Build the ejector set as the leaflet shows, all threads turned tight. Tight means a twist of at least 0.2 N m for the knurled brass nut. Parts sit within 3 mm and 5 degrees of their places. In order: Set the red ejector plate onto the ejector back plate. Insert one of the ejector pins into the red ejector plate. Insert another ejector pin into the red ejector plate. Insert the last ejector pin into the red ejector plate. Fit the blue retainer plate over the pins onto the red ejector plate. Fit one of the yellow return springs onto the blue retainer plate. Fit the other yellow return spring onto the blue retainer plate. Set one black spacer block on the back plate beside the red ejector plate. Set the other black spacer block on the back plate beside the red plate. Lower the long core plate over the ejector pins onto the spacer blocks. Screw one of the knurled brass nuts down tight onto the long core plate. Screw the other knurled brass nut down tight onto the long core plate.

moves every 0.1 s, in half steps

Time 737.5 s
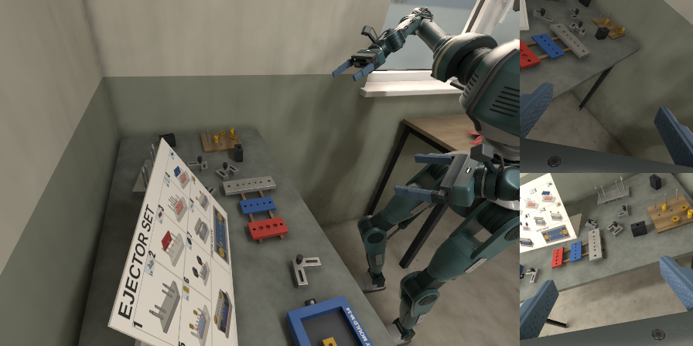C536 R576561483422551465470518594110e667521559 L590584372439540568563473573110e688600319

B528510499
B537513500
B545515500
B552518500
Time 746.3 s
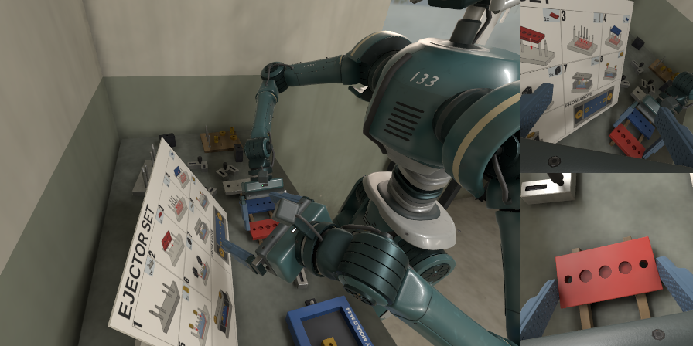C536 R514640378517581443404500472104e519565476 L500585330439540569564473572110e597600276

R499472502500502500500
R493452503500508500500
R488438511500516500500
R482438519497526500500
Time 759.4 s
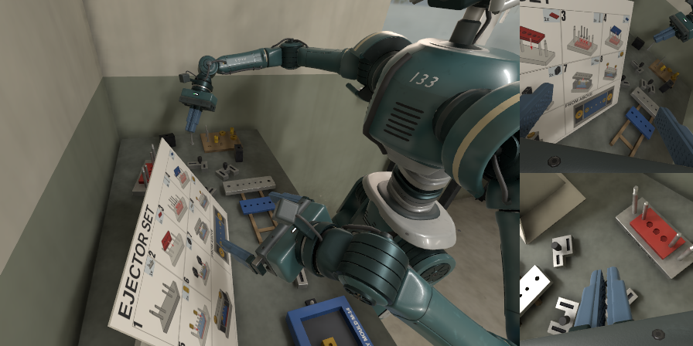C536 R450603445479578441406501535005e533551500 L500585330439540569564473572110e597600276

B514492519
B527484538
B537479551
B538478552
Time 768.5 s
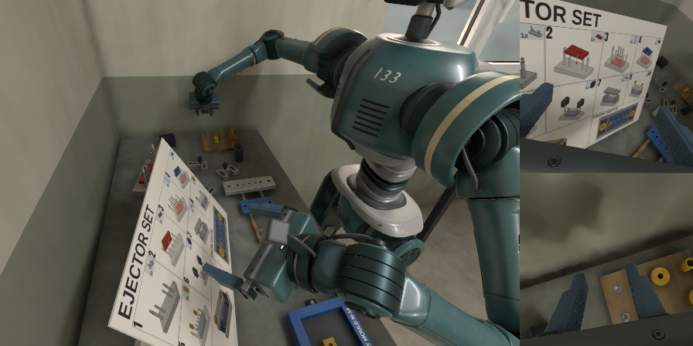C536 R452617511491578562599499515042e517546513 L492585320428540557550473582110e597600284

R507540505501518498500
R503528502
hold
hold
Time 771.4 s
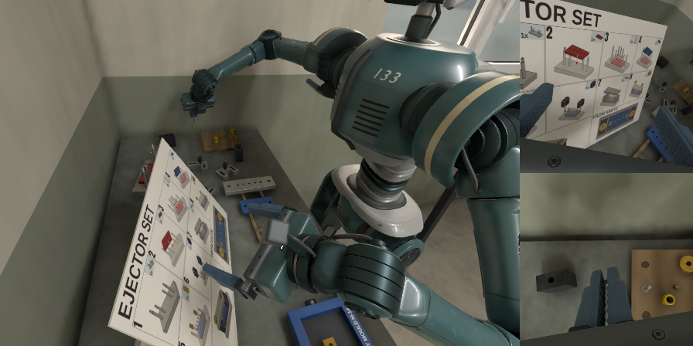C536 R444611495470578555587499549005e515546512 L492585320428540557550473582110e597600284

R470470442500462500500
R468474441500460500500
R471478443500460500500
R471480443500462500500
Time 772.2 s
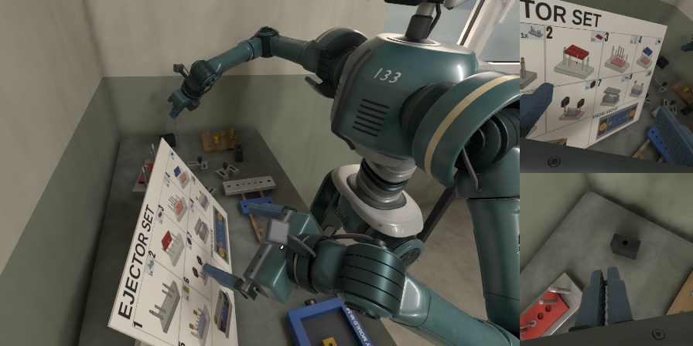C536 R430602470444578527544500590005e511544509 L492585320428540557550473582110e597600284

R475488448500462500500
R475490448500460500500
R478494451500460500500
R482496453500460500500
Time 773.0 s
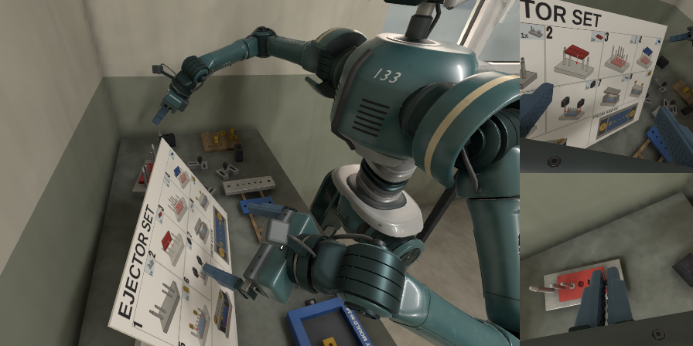C536 R421600450439579492487500599005e508544507 L492585320428540557550473582110e597600284

R488500465499462502500
R488502465499462502500e490494493
R490502466500460500500
R490502469500460500500
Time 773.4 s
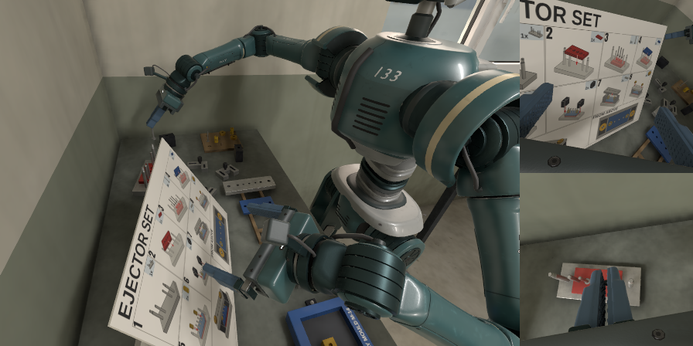C536 R419600444442578477464501593005e506543505 L492585320428540557550473582110e598600284

R492506473500460500500
R494504474502460501500
R496502475502460501500
R496504478500460500500
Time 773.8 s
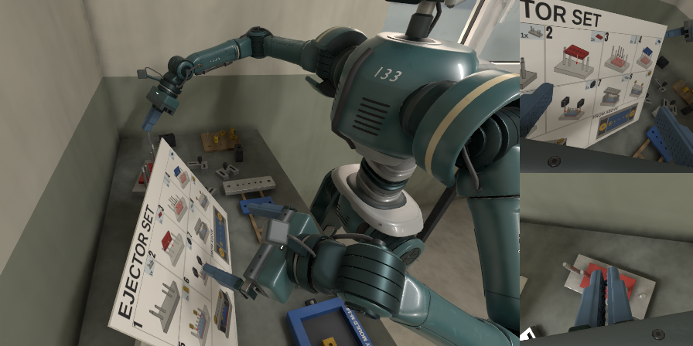C536 R417601437452578459435501576005e504544503 L492585320428540557550473582110e598600285

R497504481500460500500
R498506482500460500500
R500506483500460500500
R500506486500462500500
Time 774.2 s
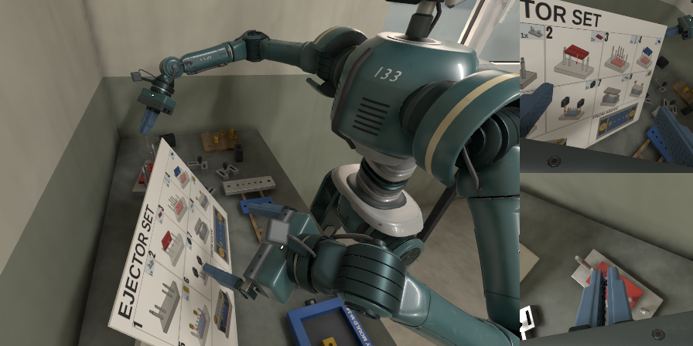C536 R417602434466578447416501555005e500546500 L492585320428540557550473582110e598600284

R500506486500462500500
R502506487502460501500
R502506490502460501500
R503506492499462502500
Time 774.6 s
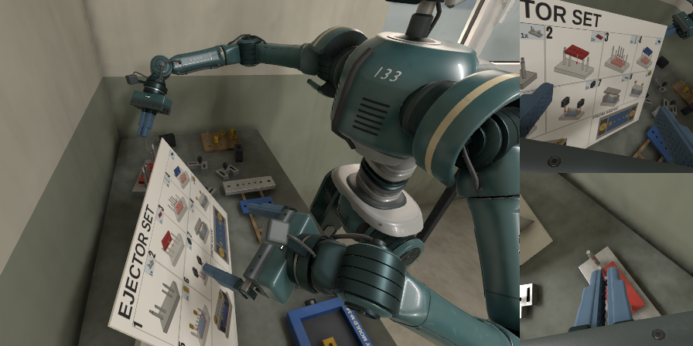C536 R417603431482577439404501529005e496549494 L492585320428540557550473582110e598600284

R503516495500470500500
R501524498500480500500
R500518500
hold
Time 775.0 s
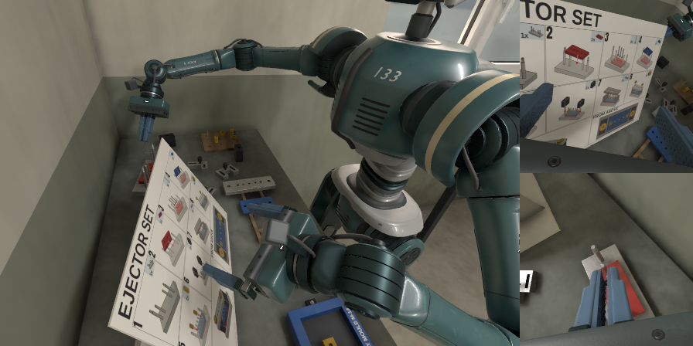C536 R417606430490577437401501517005e493552490 L492585320428540557550473582110e598600284

R500500500502500501500
hold
hold
R500502500
R500508500
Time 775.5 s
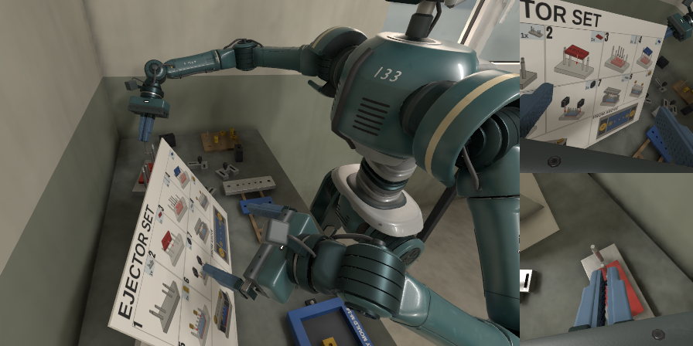C536 R417607430489577437401500517005e493552490 L492585320428540557550473582110e598600284

R500526500
R500544500
R500556500
R500556500
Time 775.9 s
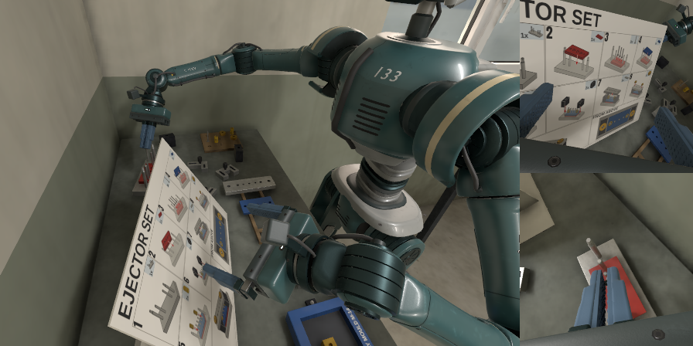C536 R417613430489577437401500517005e492556488 L492585320428540557550473582110e598600284

R500550500500500500500
R501540498
R500524500
hold
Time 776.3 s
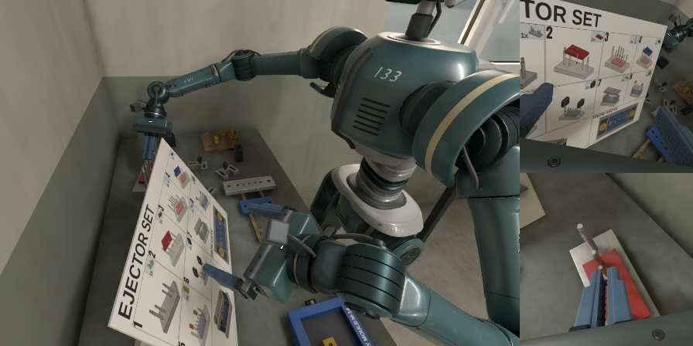C536 R417623430490577437401500517005e492560486 L492585320428540557550473582110e598600284

hold
R501500498
hold
hold
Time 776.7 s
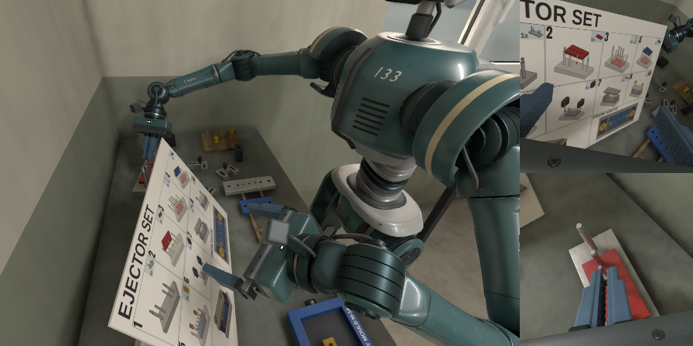C536 R417623430489577437401500517005e492560486 L492585320428540557550473582110e598600284

R500510500
R500516500
R500514500
hold
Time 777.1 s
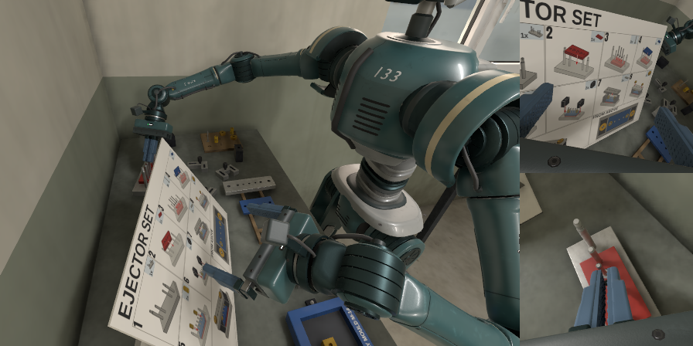C536 R417626430489577437401500517005e492561485 L492585320428540557550473582110e598600284

hold
R500502500500500500511
hold
hold
hold
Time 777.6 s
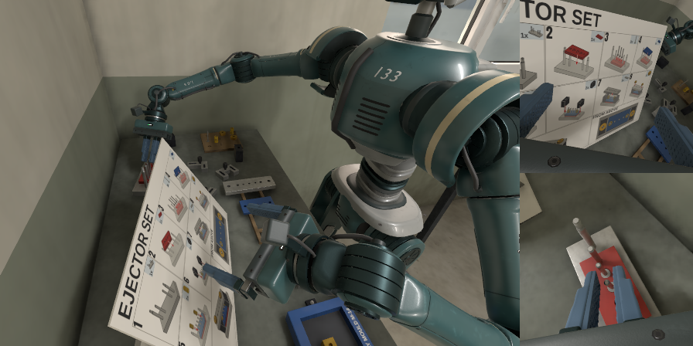C536 R417626430489577437401500517016e492561485 L492585320428540557550473582110e598600284

R500498500
hold
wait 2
R500484500
R499466502e498476510
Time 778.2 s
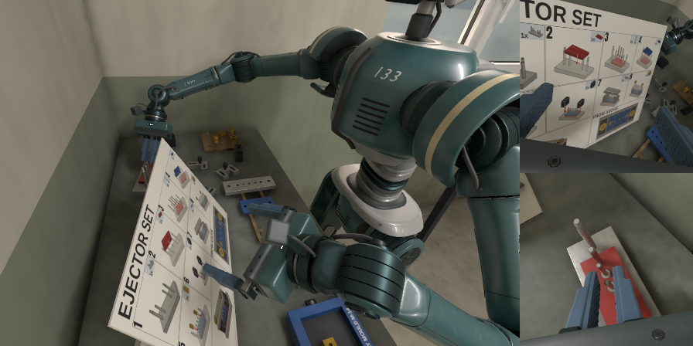C536 R417625430490577437401501517016e492560486 L492585320428540557550473582110e598600284

R499450502500508500500
R499446502500518500500
R499460504500528500500
R497480508501536498500
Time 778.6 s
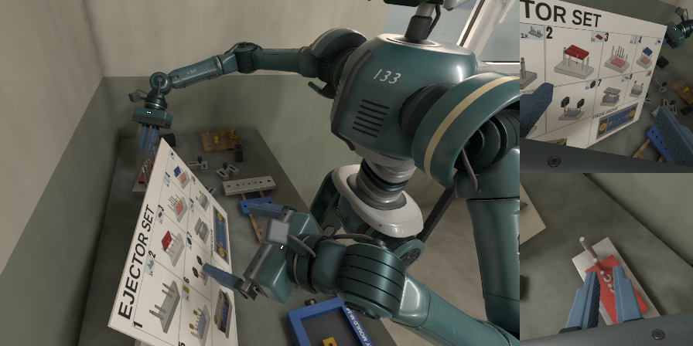C536 R417615431482577439404500529016e494554492 L493585320428540557550473582110e597600284

R497492508501540498500
R499494509500540500500
R500494510500540500500
R499494512500540500500
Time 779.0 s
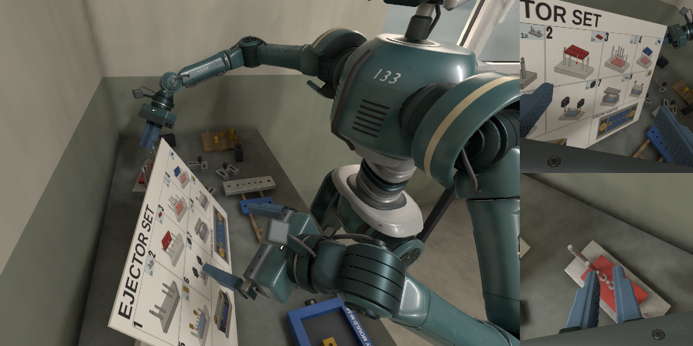C536 R417613433466578448416500555016e498550497 L492585320428540557550473582110e597600284

R501494513498538499500
R501492516498540499500
R503492519501540498500
R505492521501540498500
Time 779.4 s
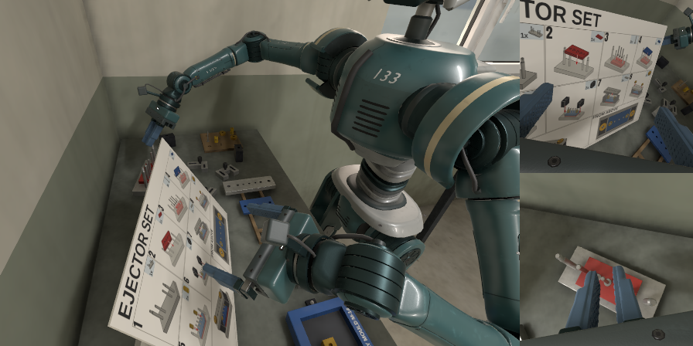C536 R417612436453579460435501576016e501546500 L492585320428540557550473582110e597600284

R507494522501540498500
R507494525500540500500
R511494530500540500500
R512492532500540500500e509494509
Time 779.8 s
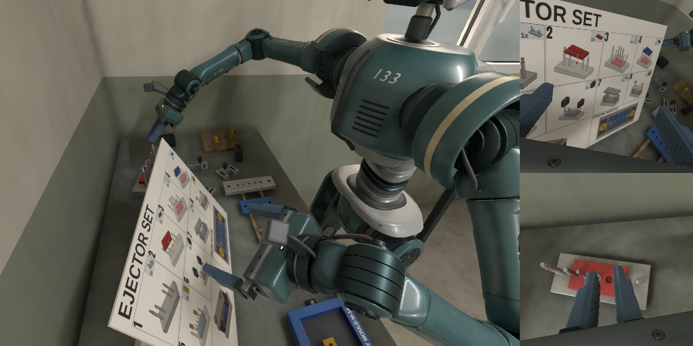C536 R418611441445579473456500590016e503545503 L492585320428540557550473582110e597600284

R515492535498540499500e510492510
R519494540498540499500
R524496546501540498500
R525494552501540498500
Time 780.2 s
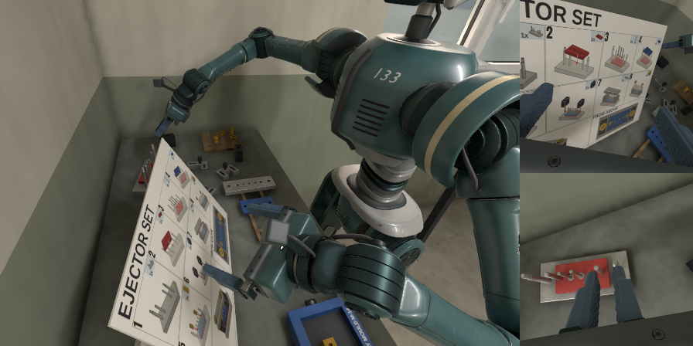C536 R423609450440579492488500599016e506544506 L492585320428540557550473582110e597600284

R530494558501540498500
R536498567498540499511
R542500573498540499500
R544500577500540500519
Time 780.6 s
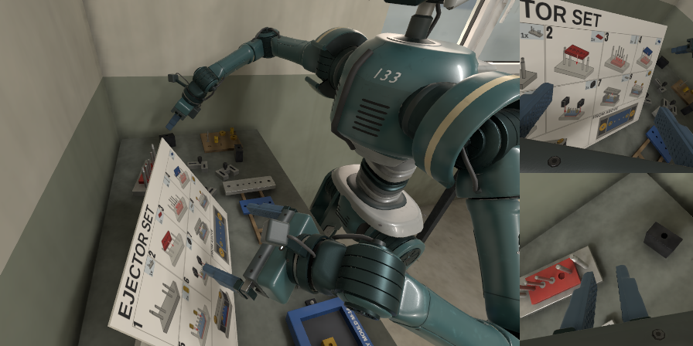C536 R431608464441580510517501599027e513545511 L492585320428540557550473582110e597600284

R546502578501540498500
R546506578501538498507
R545510573500538497500
R540510565500540500500
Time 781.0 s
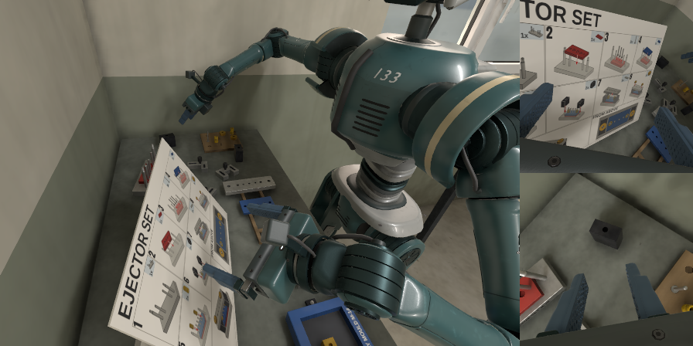C536 R441609480447580526544500590042e522545516 L492585320428540557550473582110e597600284

R534510556500540500500
R530512548501540498500
R526512543500540497500
R524512536498538499500
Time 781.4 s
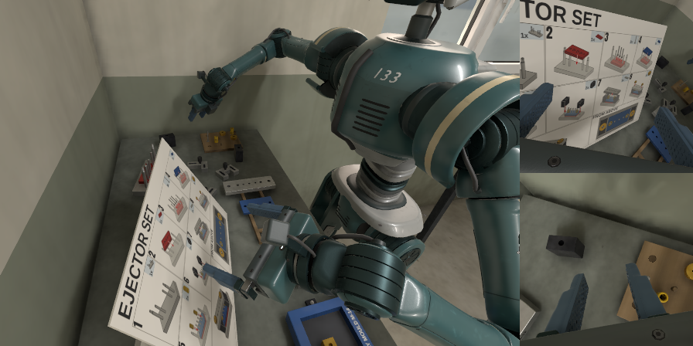C536 R447611489455580539565499576042e524545517 L492585320428540557550473582110e597600284

R522512532500538500500
R519512528500540500500
R516510523500540500500
R515510518498538499500
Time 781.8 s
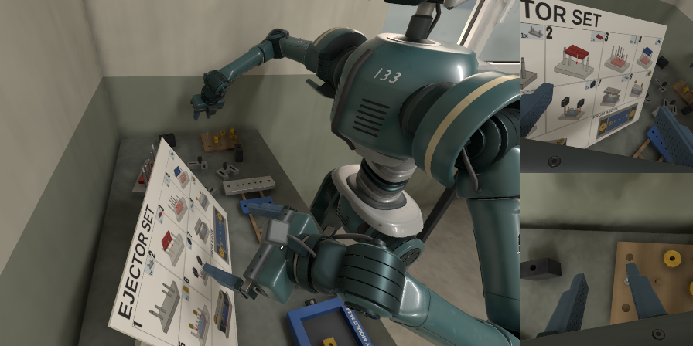C536 R451614496468581550584500554042e522546515 L492585320428540557550473582110e597600284

R515510518498538499500e475496490
R514512515501540498500
R511510512500540500500
R511514508498536499500
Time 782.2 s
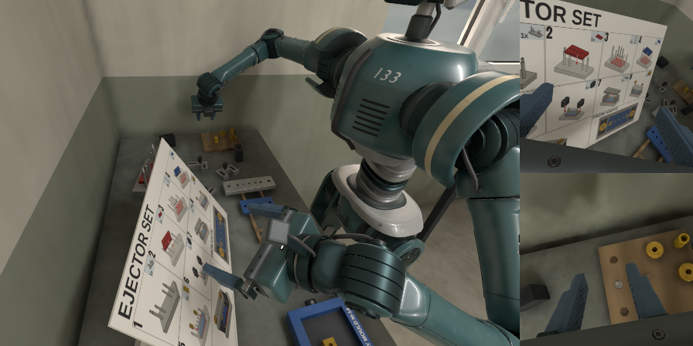C536 R455616499486581557597500524042e516545513 L492585320428540557550473582110e597600284

R510526507498528499500
R507538505500518500500
R502530501
hold
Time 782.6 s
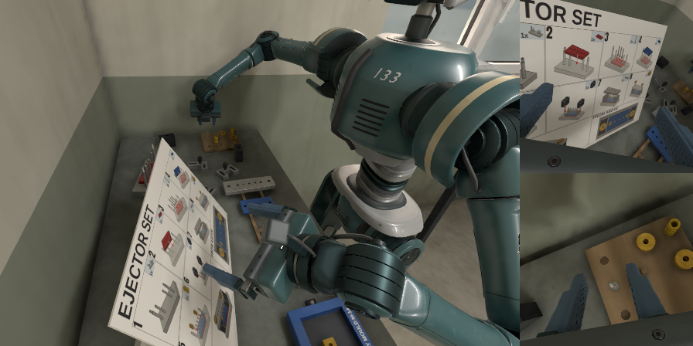C536 R456622500495581558600500510042e513547510 L492585320428540557550473582110e597600284

R500500500
hold
hold
hold
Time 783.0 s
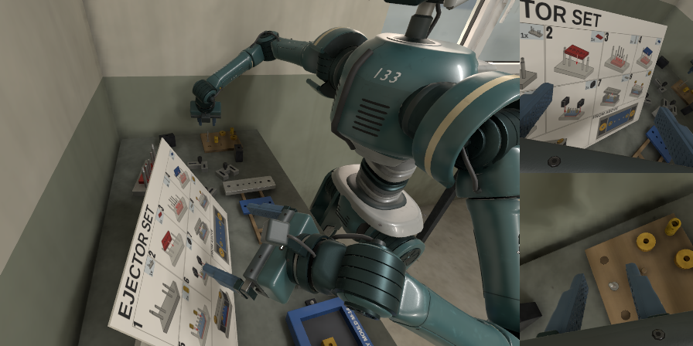C536 R456622500494581558599500510042e513547510 L492585320428540557550473582110e597600284

R500514500501500498486
R500528500501500498478
R498538499
R500536500
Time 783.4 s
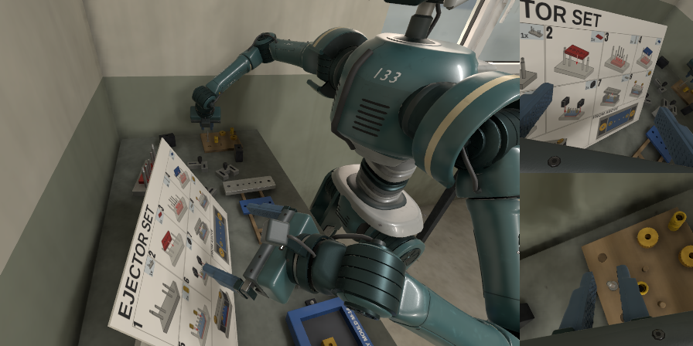C536 R456628500495581559599499510020e511548509 L492585320428540557550473582110e597600284

R500524500
hold
hold
R500500500500500500480
hold
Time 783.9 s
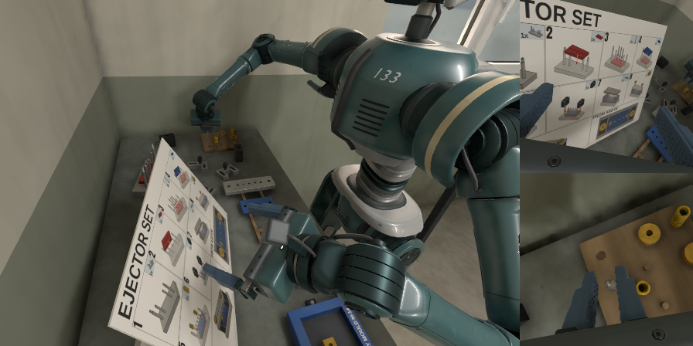C536 R456630500495581559599499510019e510549508 L492585320428540557550473582110e597600284

hold
hold
hold
hold
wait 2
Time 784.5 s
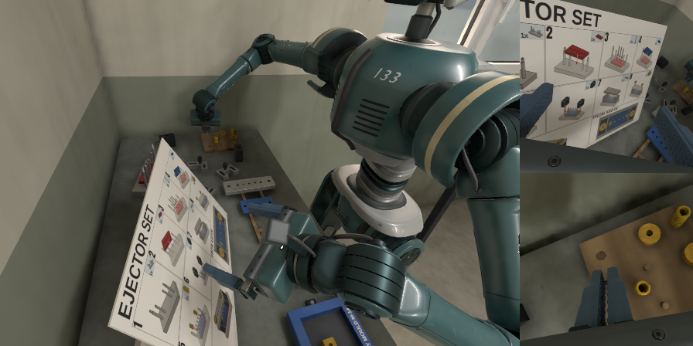C536 R456630500495581559599499510005e510549508 L492585320428540557550473582110e597600284

R500486500
R498472499
R492452490500492500500
R484438481500482500500
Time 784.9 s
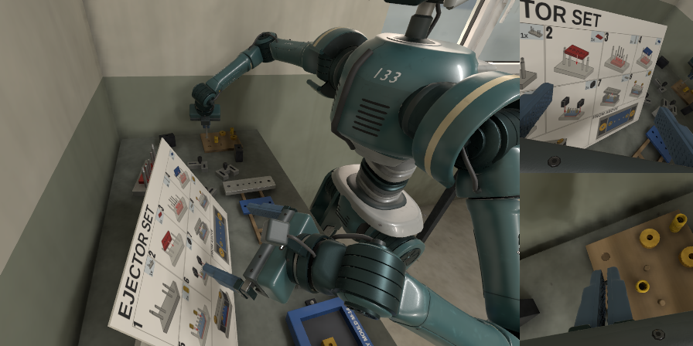C536 R455623499492581558599499514005e512548509 L492585320428540557550473582110e597600284

R475436470500472500500
R467444460500464500500
R464452453500460500500
R462458449500460500500
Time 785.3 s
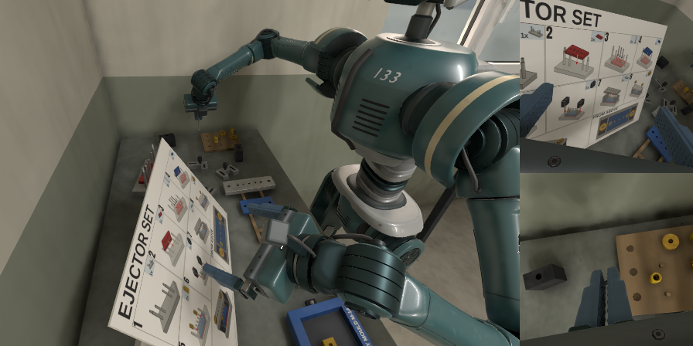C536 R449612492480581555593499536005e513545510 L492585320428540557550473582110e597600284

R462466449500462500500
R462470449500462500500
R463474452500462500500e489488492
R466478452500460500500e489488492
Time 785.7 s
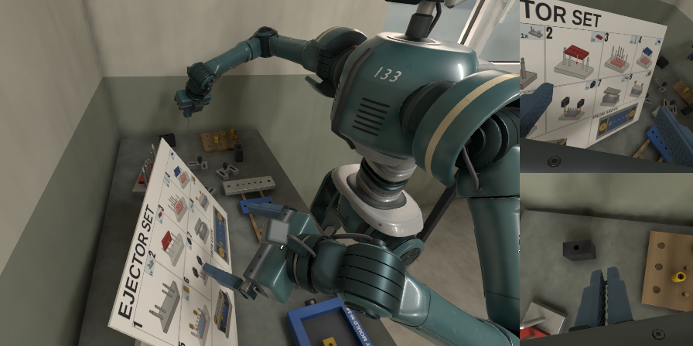C536 R440605480464581546577499563005e510544508 L492584320428540557550473582110e597600284

R466482452499460502500e489492495
R467486453499460502500e493498495
R469488454500460500500e495498494
R470490455500462500500e493498495
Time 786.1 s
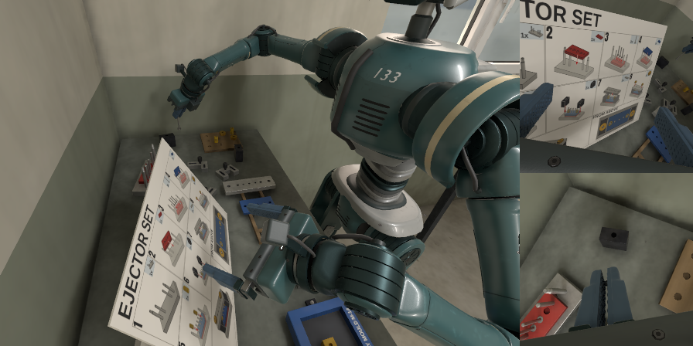C536 R433602470452581533556499583005e508543507 L492585320428540557550473582110e597600284

R471490458500462500500e497498498
R473492459500460500500e496496495
R474494460500460500500
R476496461499462502500
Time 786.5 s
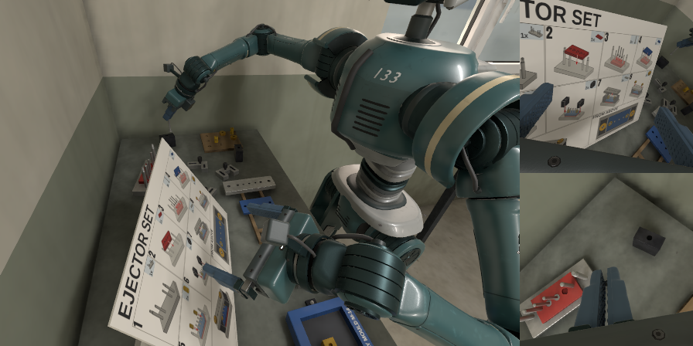C536 R427601462445581518530499595005e507542506 L492585320428540557550473582110e597600284

R479496463499462502500
R481498465500460500500
R481498467500460500500
R481500467498462499500
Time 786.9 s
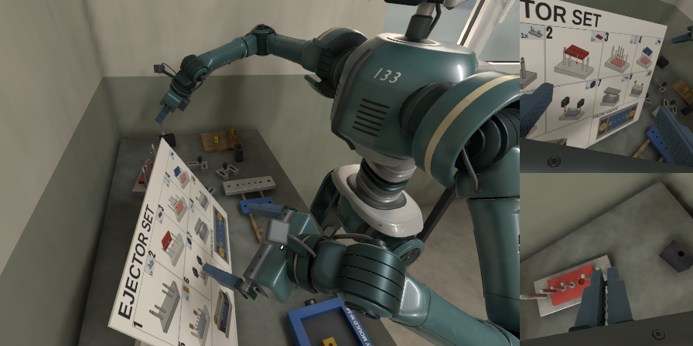C536 R423600455442581503505500600005e507542506 L492585320428540557550473582110e597600284

R483500469500462500500
R485500470500460500500
R488500472500460500500
R488500475500460500500
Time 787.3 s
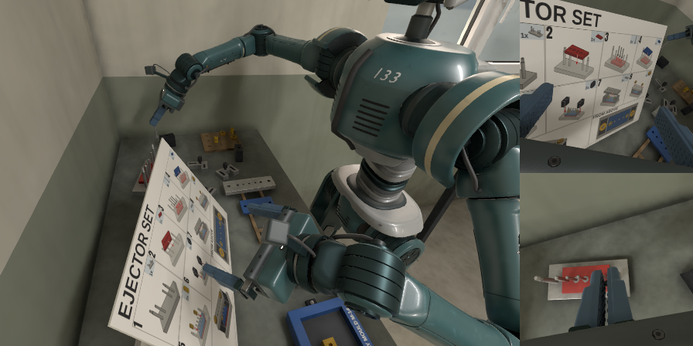C536 R419600448444581484473500596005e506542505 L492585320428540557550473582110e597600284

R490502476500462500500
R490504476499462502500
R492504477499460502500
R494502481500460500500e490498493
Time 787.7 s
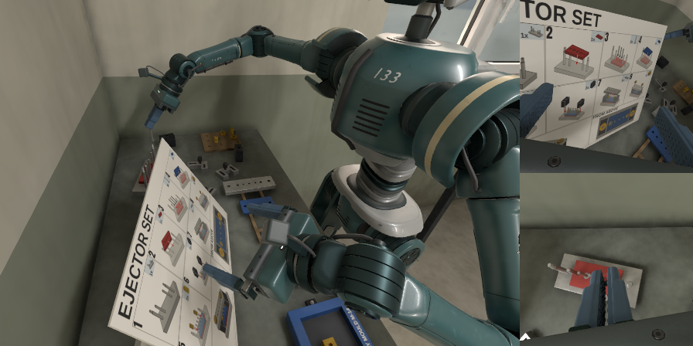C536 R417601444449581470450501587005e504543504 L492585320428540557550473582110e597600284

R495502482500460500500e487500491
R495504482500460500500e486502488
R497504483500460500500
R497502483500460500500
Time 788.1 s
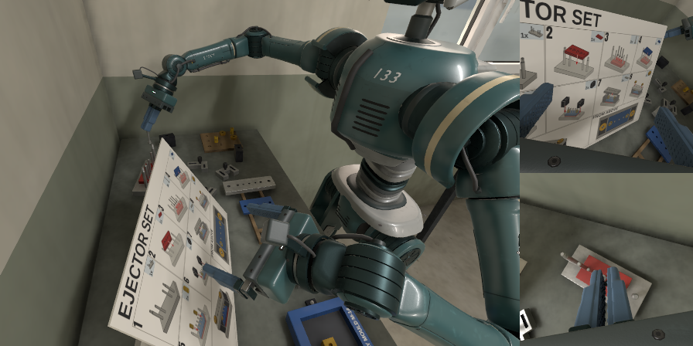C536 R416601439461580455425501566005e502544501 L492585320428540557550473582110e597600284

R499504487500460500500
R501506488500460500500
R501506491502460501500
R501504491502460501500
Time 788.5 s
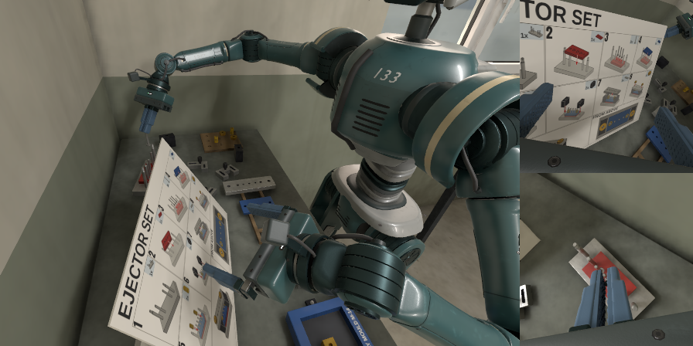C536 R416602437476580446409501542005e498546497 L492585320428540557550473582110e597600284

R503504492500460500500
R503506492500462500500
R501516496500472500500
R501524498500480500500
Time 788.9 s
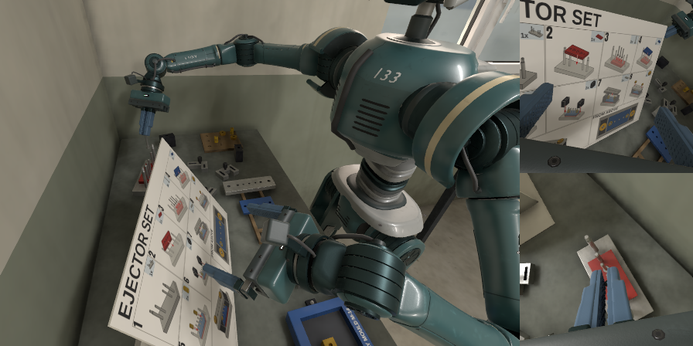C536 R417605436489580441402501519005e493549491 L492585320428540557550473582110e597600284

R501518498
hold
R500500500
hold
hold
